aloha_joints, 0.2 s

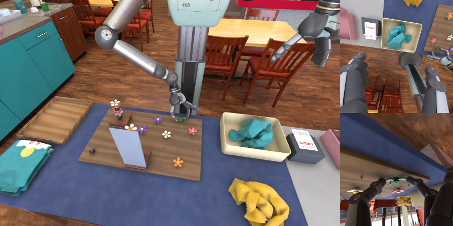R joints 58 33 -121 109 -1 -50 0, 419 -32 31, 47 32 -82, -55 84 2, 46, tips 0 -33 145, 23 103 129, 0 31 147, -23 102 129. L joints -23 137 23 115 -62 34 -127, 468 355 438, 0 0 -100, 0 -100 0, 126, tips 0 76 145, 23 -74 147, 0 -74 147, -23 -74 147. Torso joints 885. Base. Camera 1045 -38 718, -69 -7 -72, -10 99 0
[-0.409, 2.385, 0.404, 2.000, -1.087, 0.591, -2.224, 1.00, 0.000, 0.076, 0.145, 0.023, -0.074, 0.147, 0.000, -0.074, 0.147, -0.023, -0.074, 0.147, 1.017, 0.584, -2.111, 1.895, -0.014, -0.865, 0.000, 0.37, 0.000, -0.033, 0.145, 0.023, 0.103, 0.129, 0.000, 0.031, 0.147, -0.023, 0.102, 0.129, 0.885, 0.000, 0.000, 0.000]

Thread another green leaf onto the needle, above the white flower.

[-0.409, 2.385, 0.404, 2.000, -1.087, 0.591, -2.224, 1.00, 0.000, 0.076, 0.145, 0.023, -0.074, 0.147, 0.000, -0.074, 0.147, -0.023, -0.074, 0.147, 1.017, 0.584, -2.111, 1.895, -0.013, -0.865, -0.001, 0.24, 0.000, -0.032, 0.145, 0.023, 0.103, 0.129, 0.000, 0.030, 0.147, -0.023, 0.102, 0.129, 0.885, 0.000, 0.000, 0.000]
